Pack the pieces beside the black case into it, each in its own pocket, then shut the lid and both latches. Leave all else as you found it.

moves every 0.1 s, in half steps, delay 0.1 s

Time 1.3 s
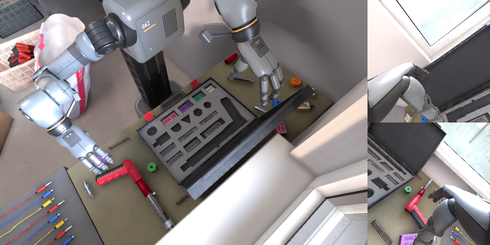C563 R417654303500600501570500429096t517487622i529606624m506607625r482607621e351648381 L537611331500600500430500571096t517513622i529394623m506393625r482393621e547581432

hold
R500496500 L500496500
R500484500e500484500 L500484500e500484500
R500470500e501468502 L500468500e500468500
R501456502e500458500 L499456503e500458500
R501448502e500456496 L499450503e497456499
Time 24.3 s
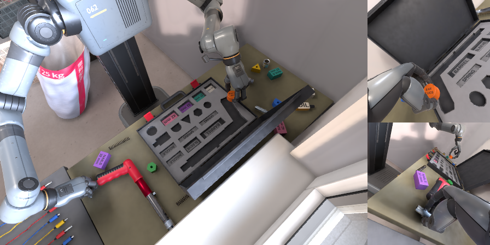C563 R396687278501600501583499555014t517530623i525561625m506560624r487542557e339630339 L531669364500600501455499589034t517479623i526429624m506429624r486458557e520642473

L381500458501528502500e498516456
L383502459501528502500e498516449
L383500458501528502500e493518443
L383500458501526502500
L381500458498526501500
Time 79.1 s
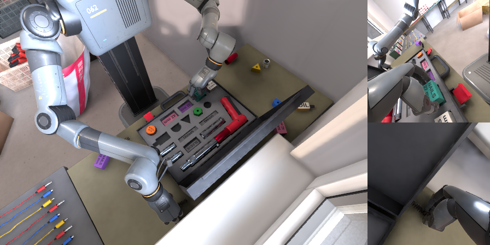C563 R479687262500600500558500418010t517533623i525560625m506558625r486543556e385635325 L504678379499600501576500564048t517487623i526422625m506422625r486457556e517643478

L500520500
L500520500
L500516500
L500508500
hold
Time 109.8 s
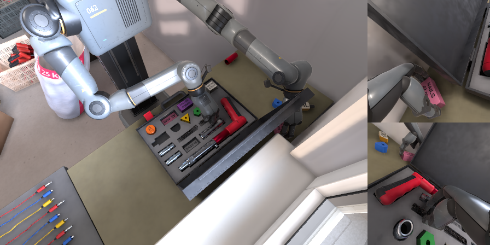C563 R514682351500600501560501420010t516533624i525559625m506560624r486543556e412647345 L583685338499600501493499600070t517497624i527411625m506411624r487458556e526629427

R497502499500498500500 L500500500
R497500497500496500500t502511497i499493498m500495498 L500498500
R497500497t500504499i500498499m500498499 L500484500
Rt500499500i500501500m500501500 L501468502
Rt500499500i500501500m500501500 L502442510
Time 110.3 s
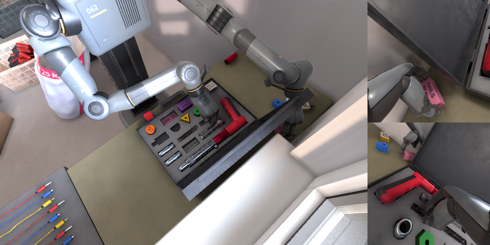C563 R513682350500600501561501421012t516532624i525561625m506561624r486543556e411647345 L584682338499600501493499600070t517497624i527411625m506411624r487458556e527629428

R500498500t500498500i500502500m500502500 L504424522500504500500
Rt500498500i500502500m500502500 L507430551500508500500
R500496500t500494500i501506500m500505500r500499502 L504454578500514500500
R501492502t500496500i500504500m500504500r500499505 L483478599499518503500
R501486502t500499500i500501500m500501500r500499505 L453494604499522503500
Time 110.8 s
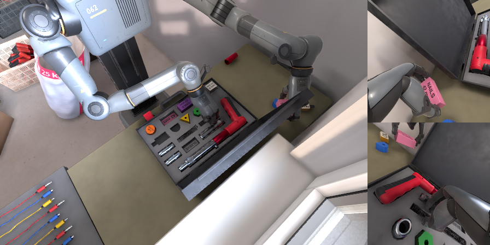C563 R513682350500600501561501421022t516527624i525566625m506566624r487542558e411647345 L583667354500600500502500600070t517497624i527411625m506411624r487458556e531630445

R498478501t501496500i500505500m500504500r500499505 L415500580501524502500
R496468500500498500500t501491500i501509500m500509500r500499505 L387500546503524501500
R486446492500490500500r500499504 L371502516503526501500
R473424485500480500500r500499503 L366502498501526502500
R451410474500466500500e454480449 L366502488501526502500
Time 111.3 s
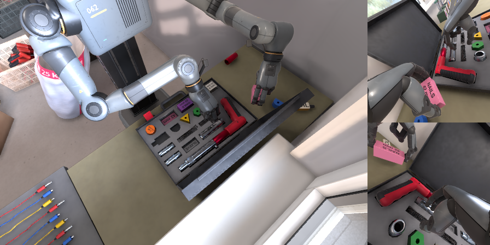C563 R511669349500600501567500426039t517519624i526574625m506575624r487541566e409645341 L554667365500600501525499597070t517497624i527411625m506411624r487458556e524639464

R433408466500454500500e431474439 L368502480501526502500
R420416460500444500500 L368502474501526502500
R414430456500440500500 L369502472501528502500
R412456455501438502500 L371500473499528503500
R412478457501438502500 L371498473499528503500
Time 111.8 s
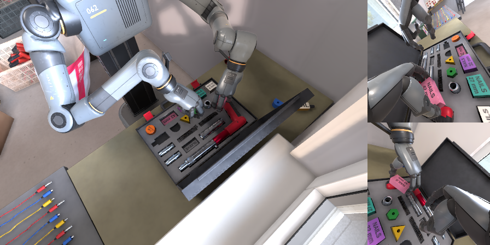C563 R489650338500600500595500469040t517518624i526575625m506575624r487540566e385638327 L518667359500600501548499587070t517497624i527411625m506411624r487458556e520644462

R414492456500438500500 L372500475501528502500
R412498455500438500500 L372500475500530500500
R412500455501438502500 L374500478500530500500
R414502456501438502500 L376500484501528502500
R414502456501440502500e443474507 L391506491499524503500
